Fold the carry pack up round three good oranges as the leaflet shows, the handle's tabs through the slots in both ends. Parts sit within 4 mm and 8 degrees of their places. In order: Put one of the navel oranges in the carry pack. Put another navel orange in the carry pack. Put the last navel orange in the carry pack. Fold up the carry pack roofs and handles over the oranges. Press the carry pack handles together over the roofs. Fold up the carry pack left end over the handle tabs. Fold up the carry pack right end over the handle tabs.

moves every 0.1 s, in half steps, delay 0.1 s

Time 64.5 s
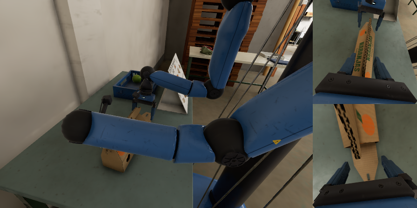C532 R493622405494598479404500529094e575571403 L477599353521571568596500471054e544554305

L500500500500500500460
L500498502500500500460
R500500500
L500500500500502500460
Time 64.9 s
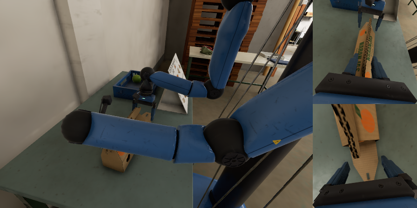C532 R493622405494598480404500529094e575571403 L477598353521571568596500471026e544554305

R500500500
L500500500500500500500
hold
hold
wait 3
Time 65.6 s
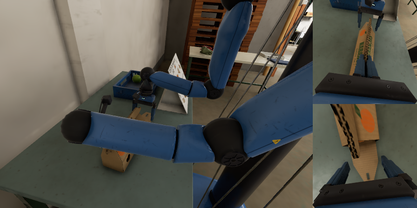C532 R493622405494598480404500529094e575571403 L477598353521571568595500470009e544554305

hold
R500502500
hold
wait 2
R500518496
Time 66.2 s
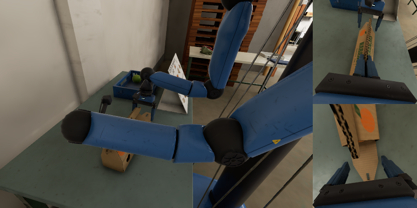C532 R493623405494598480404500529094e575571403 L477598353521571568595500470009e544554305

R500536494
R502534496
R502522500
R500512500
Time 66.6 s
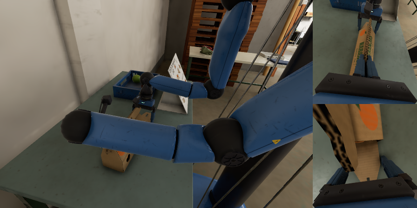C532 R493629405494598480404500529094e576571403 L477598353521571568595500470009e544554305

hold
R502502500502500500460
R502502500500500500460
R502502500500500500460
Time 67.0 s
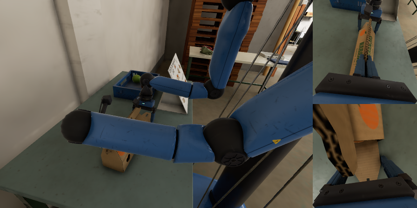C532 R493629405494598480404500529094e576571403 L477598353521571568595500470009e544554305

hold
R500502500500500500460
R500502500500500500490
R500502500500500500490
R500502500500500500490
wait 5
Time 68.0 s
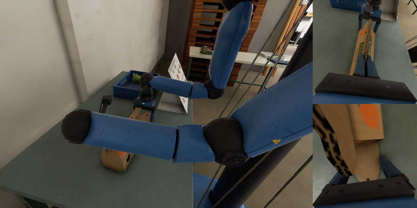C532 R493629405494598480404500529087e576571403 L477598353521571568595500470009e544554305

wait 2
R500492498498500500500
R498480498494500502500
R498468494486500504500
R498464490480500507500
R495462484478500507500
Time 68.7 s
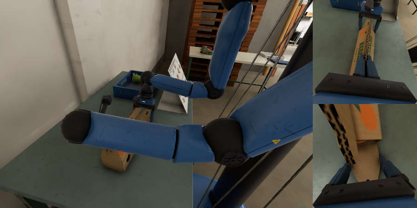C532 R493625404492596474404500529087e576571403 L477598353521571568595500470009e544554305

R493460480474500509500 L500500500
R491462474472500509500
R491468468472500509500
R489474466474500509500
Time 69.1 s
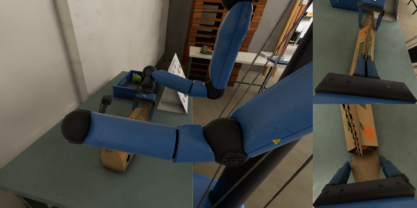C532 R492617400487589456404500529087e576571402 L477598353521571568595500470009e544554305

R491482468476500509500
R493490478484500505500
R498496488492500502500
hold
